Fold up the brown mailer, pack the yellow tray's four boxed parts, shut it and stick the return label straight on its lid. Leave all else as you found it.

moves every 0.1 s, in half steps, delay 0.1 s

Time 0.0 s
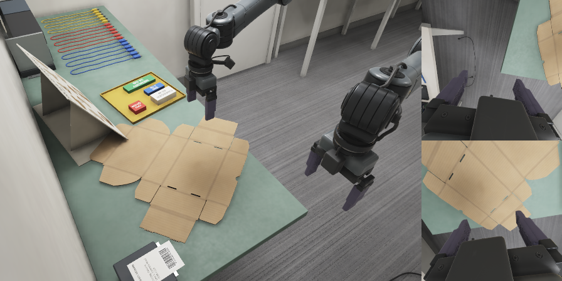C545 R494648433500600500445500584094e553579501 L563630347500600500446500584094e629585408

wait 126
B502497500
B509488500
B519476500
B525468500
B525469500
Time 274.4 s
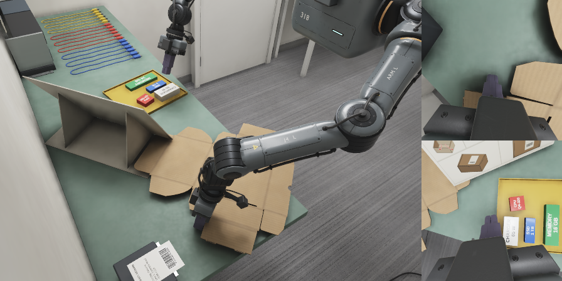C545 R459661503475588460416500554000e502577597 L494699363478596486532521592000e581609374

hold
hold
hold
hold
hold
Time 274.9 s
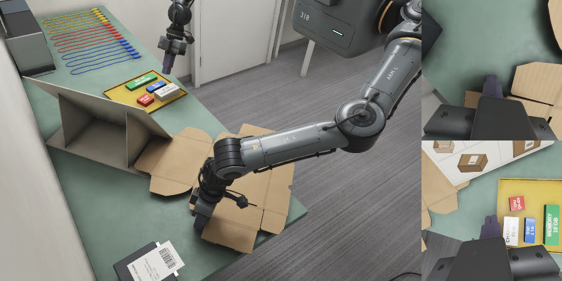C545 R459661503475588460416500554000e502577597 L494699363478596486532521592000e581609374

hold
hold
hold
hold
hold
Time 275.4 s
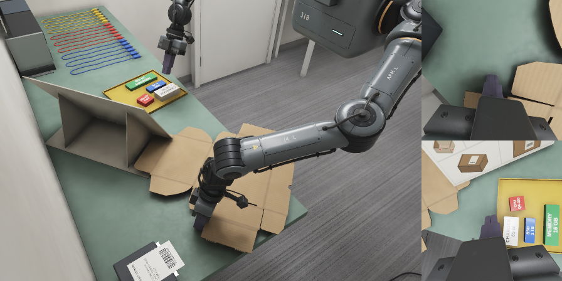C545 R459661503475588460416500554000e502577597 L494699363478596486532521592000e581609374

hold
hold
hold
hold
hold
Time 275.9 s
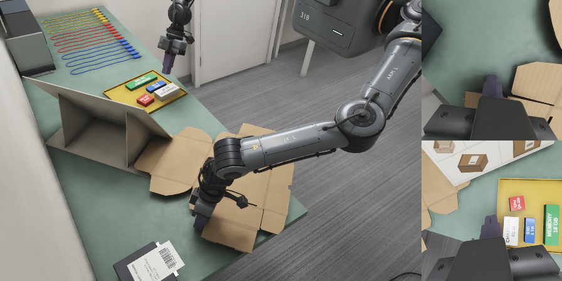C545 R459661503475588460416500554000e502577597 L494699363478596486532521592000e581609374

hold
hold
hold
hold
hold
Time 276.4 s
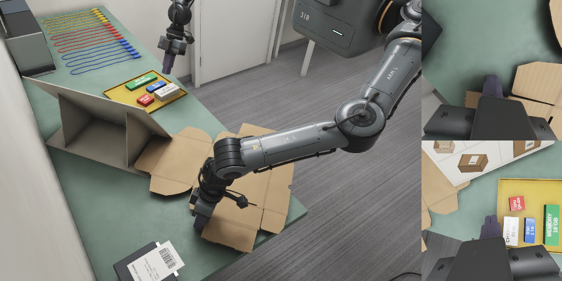C545 R459661503475588460416500554000e502577597 L494699363478596486532521592000e581609374

hold
hold
hold
hold
hold
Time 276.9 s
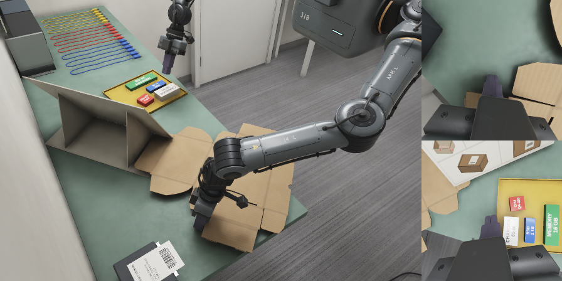C545 R459661503475588460416500554000e502577597 L494699363478596486532521592000e581609374

hold
hold
hold
hold
hold
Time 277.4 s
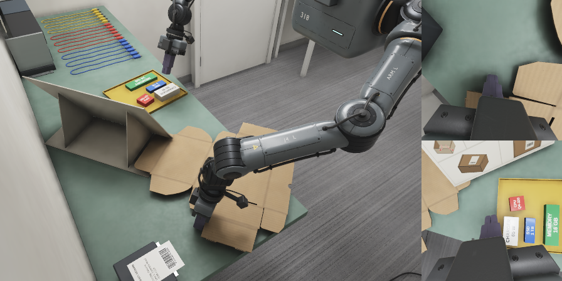C545 R459661503475588460416500554000e502577597 L494699363478596486532521592000e581609374

hold
hold
hold
hold
hold
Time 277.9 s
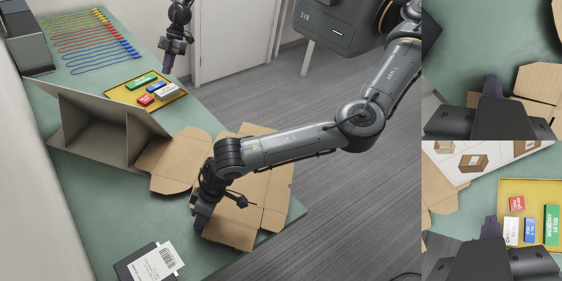C545 R459661503475588460416500554000e502577597 L494699363478596486532521592000e581609374

hold
hold
hold
hold
hold
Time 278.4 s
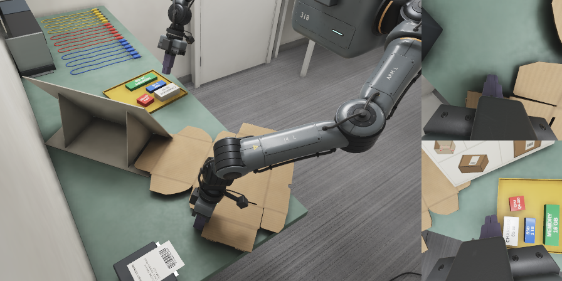C545 R459661503475588460416500554000e502577597 L494699363478596486532521592000e581609374

hold
hold
hold
hold
hold
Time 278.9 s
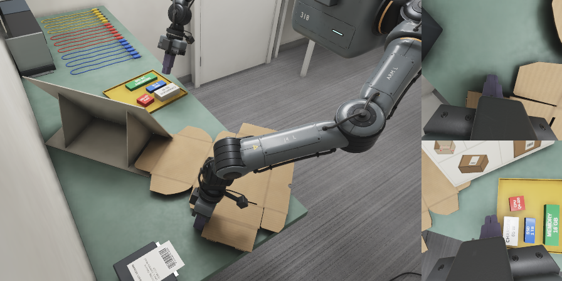C545 R459661503475588460416500554000e502577597 L494699363478596486532521592000e581609374

hold
hold
hold
hold
hold
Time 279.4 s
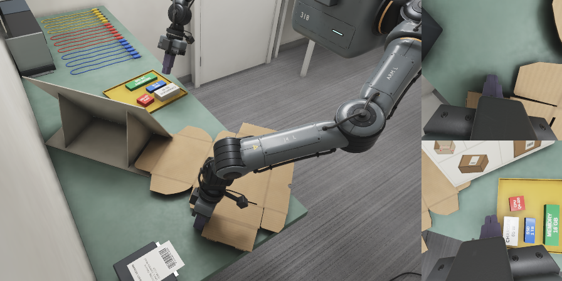C545 R459661503475588460416500554000e502577597 L494699363478596486532521592000e581609374

hold
hold
hold
hold
hold
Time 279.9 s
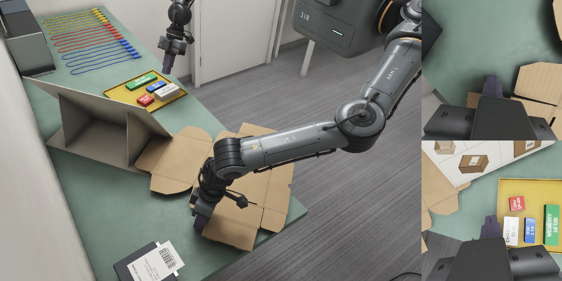C545 R459661503475588460416500554000e502577597 L494699363478596486532521592000e581609374

hold
hold
hold
hold
hold
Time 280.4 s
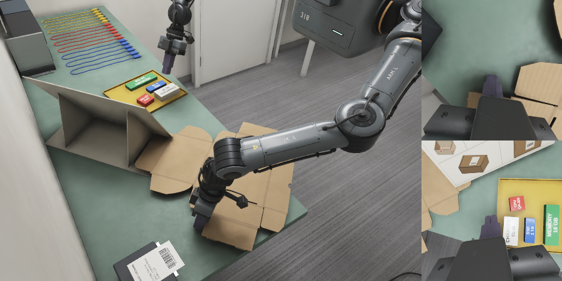C545 R459661503475588460416500554000e502577597 L494699363478596486532521592000e581609374

hold
hold
hold
hold
hold
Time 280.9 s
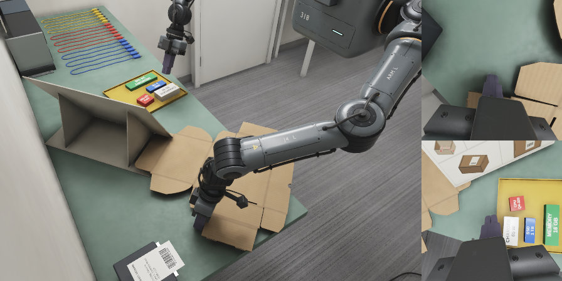C545 R459661503475588460416500554000e502577597 L494699363478596486532521592000e581609374

hold
hold
hold
hold
hold
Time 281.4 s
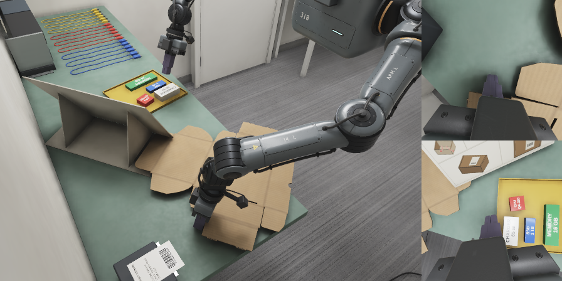C545 R459661503475588460416500554000e502577597 L494699363477596486532521592000e581609374

hold
hold
hold
hold
hold
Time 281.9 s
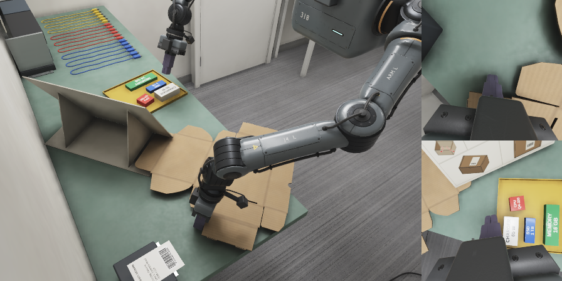C545 R459661503475588460416500554000e502577597 L494699363477596486532521592000e581609374

hold
hold
hold
hold
hold
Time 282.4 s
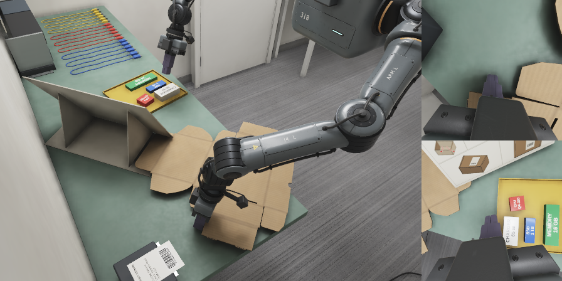C545 R459661503475588460416500554000e502577597 L494699363477596486532521592000e581609374

hold
hold
hold
hold
hold
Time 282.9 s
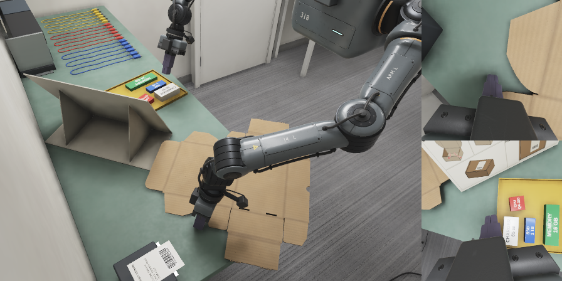C545 R459661503475588460416500554000e502577597 L494699363477596486532521592000e581609374

hold
hold
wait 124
R507520461495504502540 L507476499
R511542421490508506500 L511450496503498499500
R513548404489510510500e444506431 L527440482506496505500
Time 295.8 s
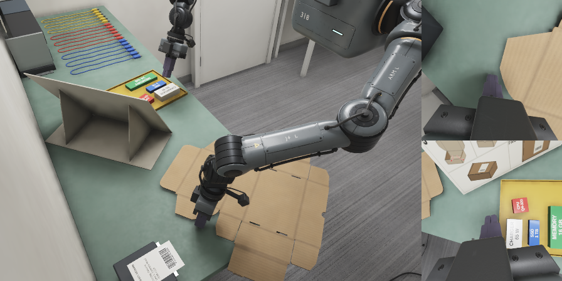C545 R461667492470585457418500557000e497578592 L496692362477597487531520593000e582607371

R510544405489510510500 L552448474509492509500
R512546410489510510500 L576462470515490510500
R514548411487510509500 L584468465518488513500e612488443
R513546409487510509500 L585470461520488514500
R509544411489510510500e467538411 L587472462520488514500
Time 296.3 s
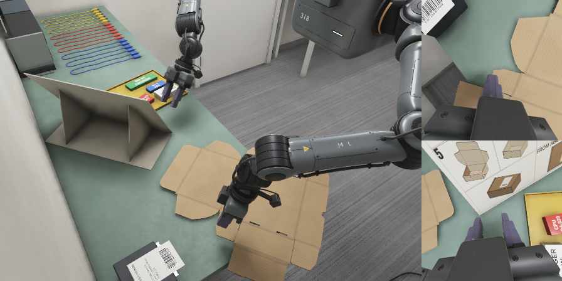C545 R464679469460578452423500564040e485585570 L515683354468595497520510597000e610604357

R502542430492508507500e477534423 L586472464518488513500
R494542453494506504500e487530443 L580472467518490513500
R484538473 L547482480512494508500
R483532481 L516496494
R484518473500504500500
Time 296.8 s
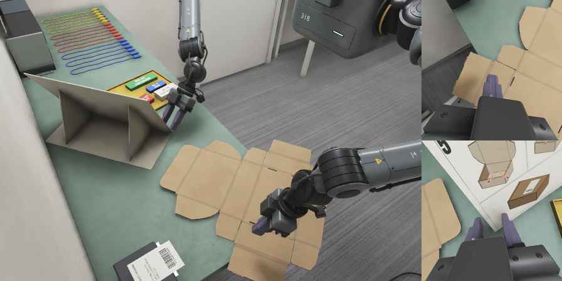C545 R462690456455574450427501568040e481592554 L531677348460591505512500599000e631601353

R492508461500508500500
R499504451500512500500 L501500498500500500500
R500504449500514500500
R497502450500514500500e498514439 L499500497
R492504452501514498500
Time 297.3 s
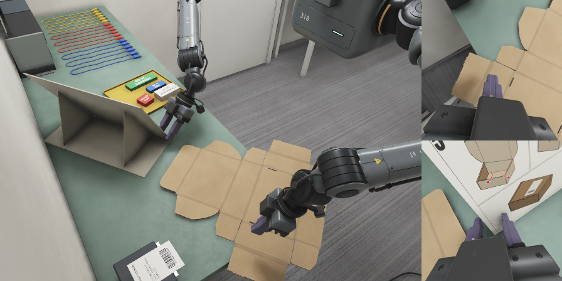C545 R461690443449574456435500576040e481597540 L531678348460591505512500599000e631601353

R486502455501514498500
R481502462500514500500
R472502471500514500500
R466502479501514498500
R459500489500514500500
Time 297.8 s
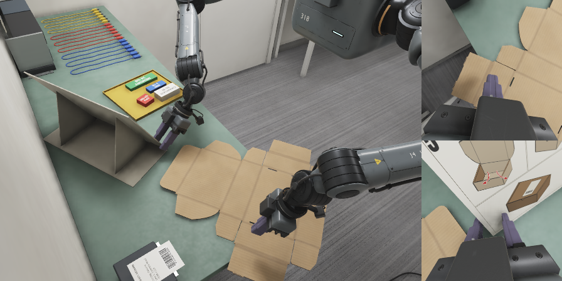C545 R457690435444575463445500584041e482601529 L532677348460591505512500599000e631601353

R450500498500514500500e502500481
R442500505500514500500
R438500513499514502500
R446500516499512502500
R448500521500510500500
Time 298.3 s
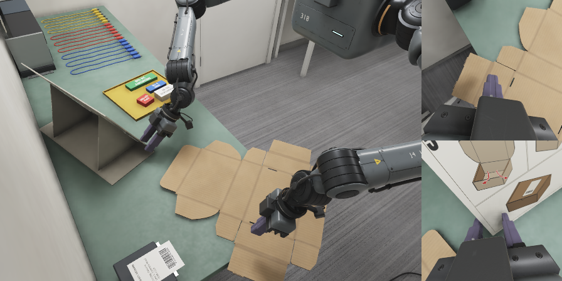C545 R443691436440574471457500590041e483602525 L531677348460591505512500599000e631601353

R448500526500510500500
R449500529500510500500e497494505
R453498528500508500500 L499500502
R455498529499506502500
R460498527499504502500
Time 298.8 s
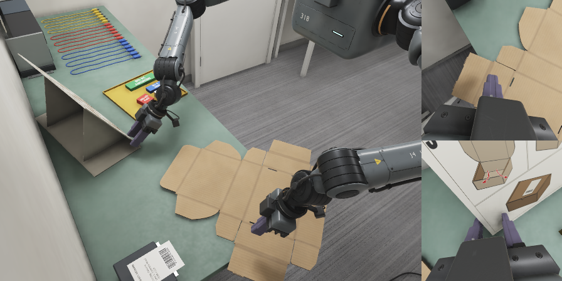C545 R430691443437574476464500593040e482601527 L531677348460591505512500599000e631601353

R464500529500504500500
R469500527500504500500
R473500525
R479500521500502500500e497492510
R483500521
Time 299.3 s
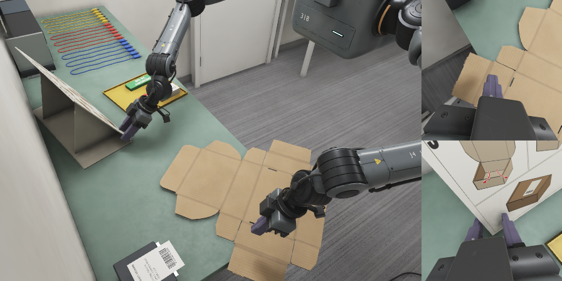C545 R424691449437574478466500594040e482601530 L531677348460591505512500599000e631601353

R489500513
R496500505
hold
hold
hold
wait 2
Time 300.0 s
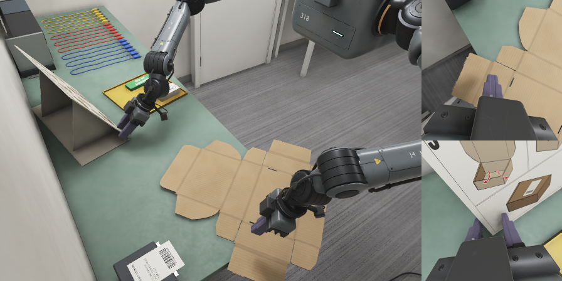C545 R422691450437574478467500594040e482600531 L531677348460591505512500599000e631601353

R502502496
hold
hold
hold
R519480498 L513506491500498500500
R539462497498500499460 L524512483
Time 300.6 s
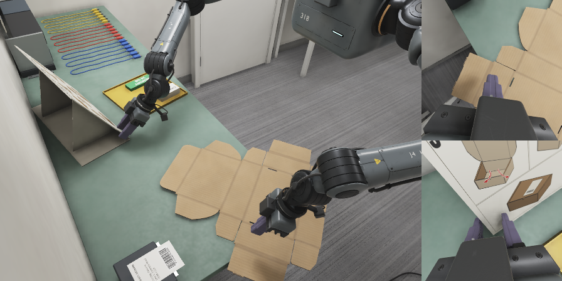C545 R424689450437574478467500594040e482600532 L532678347460591505512500599000e632601353

R555460497501496498500 L529514481499498502500
R568472497506490496500e495480515 L529512481501496503500
R585486494509484491500e497484507 L529512481
R597502491512480488500e497492501 L528512478499496502500
R604508492515476487500 L527514480
